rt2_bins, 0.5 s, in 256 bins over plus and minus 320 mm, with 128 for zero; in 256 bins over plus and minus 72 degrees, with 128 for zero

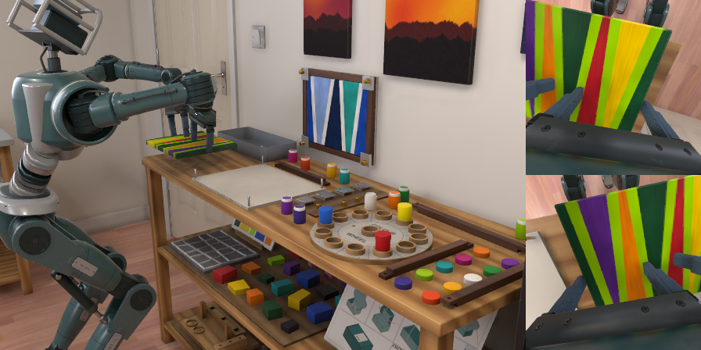R 459 -89 88, 0 18 -98, -1 98 18, 101. L 458 78 89, 0 -19 -98, -1 98 -19, 102. Base. Camera -380 -1786 541, 52 81 -29, 84 -55 -3

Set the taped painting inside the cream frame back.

0 124 130 128 128 128 128 24 124 130 128 128 128 129 23 128 128 128
